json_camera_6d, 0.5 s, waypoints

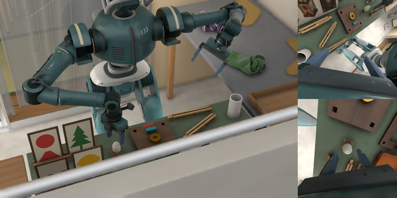R -139 164 1735, 1 75 66, 78 41 -47, 58. L 245 -143 1808, -49 73 48, -82 -57 4, 110. Base. Camera 1378, 0 -75 -66
{"right": {"position": [-0.139, 0.164, 1.735], "rotation": [0.625, -0.521, 0.582, 0.781, 0.410, -0.471], "gripper": 0.058}, "left": {"position": [0.245, -0.143, 1.808], "rotation": [-0.302, 0.370, -0.879, -0.820, -0.571, 0.041], "gripper": 0.110}, "base": [0.000, 0.000, 0.000]}

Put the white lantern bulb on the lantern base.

{"right": {"position": [-0.139, 0.210, 1.774], "rotation": [0.626, -0.519, 0.582, 0.780, 0.411, -0.472], "gripper": 0.058}, "left": {"position": [0.245, -0.143, 1.808], "rotation": [-0.302, 0.370, -0.879, -0.820, -0.571, 0.041], "gripper": 0.110}, "base": [0.000, 0.000, 0.000]}
